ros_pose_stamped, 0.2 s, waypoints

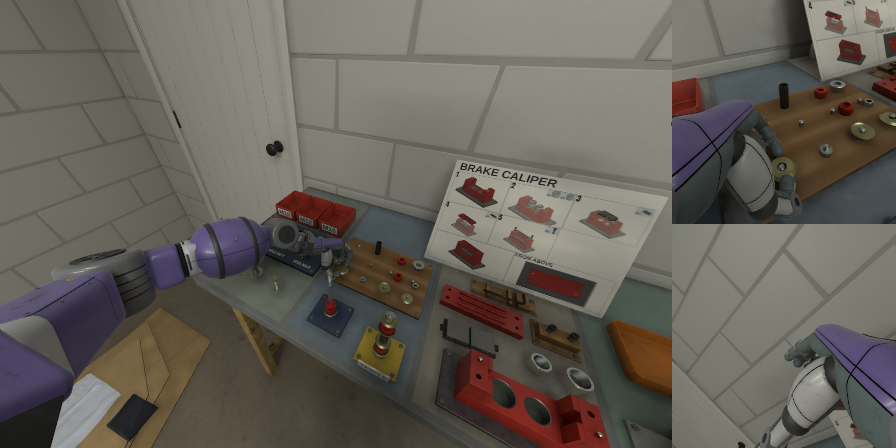R 459 -226 468, 37 92 -9, 91 -35 21, 96, tips 15 -12 123, 21 106 124, 4 106 125, -13 107 122. L 538 143 17, -15 -48 -87, -94 33 -2, 14, tips 17 -25 107, 17 -66 109, 6 -43 70, -10 -41 62. Base. Camera 142 28 523, 73 26 -63, 33 -94 0
right_pose: {position: {x: 0.4590, y: -0.2258, z: 0.4679}, orientation: {x: -0.564, y: -0.477, z: -0.596, w: 0.315}}
right_gripper: {position: 0.0960}
right_thumb: {thumb_x: 0.0150, thumb_y: -0.0120, thumb_z: 0.1231}
right_index: {index_x: 0.0211, index_y: 0.1056, index_z: 0.1242}
right_middle: {middle_x: 0.0040, middle_y: 0.1063, middle_z: 0.1253}
right_ring: {ring_x: -0.0125, ring_y: 0.1067, ring_z: 0.1216}
left_pose: {position: {x: 0.5383, y: 0.1433, z: 0.0171}, orientation: {x: 0.556, y: -0.790, z: 0.158, w: 0.205}}
left_gripper: {position: 0.0142}
left_thumb: {thumb_x: 0.0173, thumb_y: -0.0253, thumb_z: 0.1073}
left_index: {index_x: 0.0173, index_y: -0.0656, index_z: 0.1087}
left_middle: {middle_x: 0.0064, middle_y: -0.0434, middle_z: 0.0699}
left_ring: {ring_x: -0.0099, ring_y: -0.0407, ring_z: 0.0623}
base: {forward: 0.0000, left: 0.0000, turn_left: 0.000}

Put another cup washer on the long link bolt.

right_pose: {position: {x: 0.4588, y: -0.2258, z: 0.4681}, orientation: {x: -0.565, y: -0.477, z: -0.595, w: 0.315}}
left_pose: {position: {x: 0.5287, y: 0.1441, z: 0.0808}, orientation: {x: 0.559, y: -0.790, z: 0.152, w: 0.200}}
left_gripper: {position: 0.0000}
left_thumb: {thumb_x: 0.0171, thumb_y: -0.0301, thumb_z: 0.1051}
left_index: {index_x: 0.0182, index_y: -0.0596, index_z: 0.1058}
left_middle: {middle_x: 0.0064, middle_y: -0.0434, middle_z: 0.0658}
left_ring: {ring_x: -0.0099, ring_y: -0.0410, ring_z: 0.0580}
base: {forward: 0.0001, left: 0.0001, turn_left: 0.000}
